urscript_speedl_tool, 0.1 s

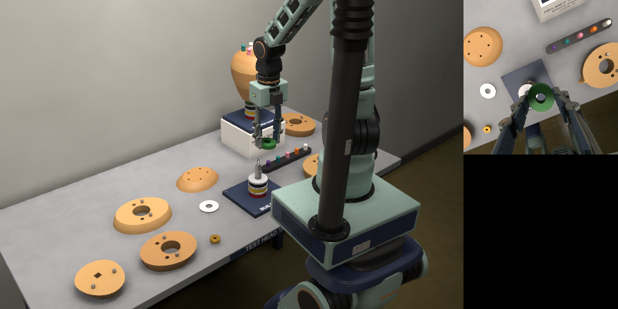R 98 663 1230, 1 100 1, 87 -1 49, 50. Base. Camera 851, -1 50 86, 100 1 0

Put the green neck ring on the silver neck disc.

speedl(in_tool([-0.047, -0.116, 0.067, 0.00, 0.00, 0.00]), a=5)
rq_move(172)
set_base([0.000, 0.000, 0.00])
